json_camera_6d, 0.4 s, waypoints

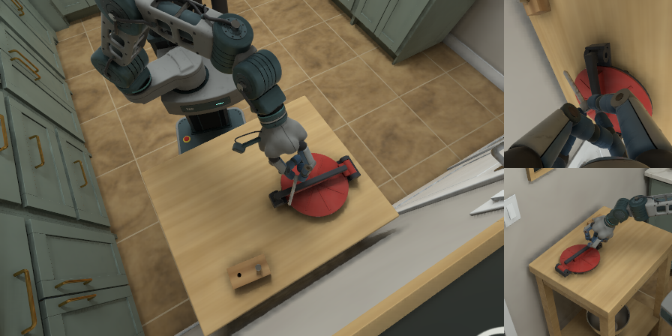R 109 17 588, 38 74 56, 55 -67 50, 0, tips 0 28 121, 12 0 156, 0 28 158, -16 0 158. Camera 662, -2 -38 -93
{"arm": {"position": [0.109, 0.017, 0.588], "rotation": [-0.741, -0.121, 0.660, 0.553, -0.667, 0.499], "gripper": 0.000, "thumb": [0.000, 0.028, 0.121], "index": [0.012, 0.000, 0.156], "middle": [0.000, 0.028, 0.158], "ring": [-0.016, 0.000, 0.158]}}

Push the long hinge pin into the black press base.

{"arm": {"position": [0.160, -0.046, 0.632], "rotation": [-0.967, 0.081, 0.243, 0.152, -0.580, 0.800], "gripper": 0.000, "thumb": [0.000, 0.028, 0.121], "index": [0.001, 0.000, 0.151], "middle": [0.000, 0.027, 0.157], "ring": [-0.005, 0.000, 0.153]}}
